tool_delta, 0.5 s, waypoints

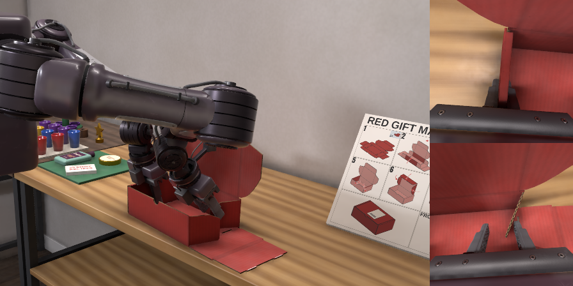R 5 493 1189, 44 80 40, 67 0 -74, 45. L -141 525 1324, 21 96 20, 67 0 -74, 9. Base. Camera 543, 1 26 96, 100 -3 0

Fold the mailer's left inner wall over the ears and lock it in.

R523479517500504500499 L498499505500500500491 B500500500
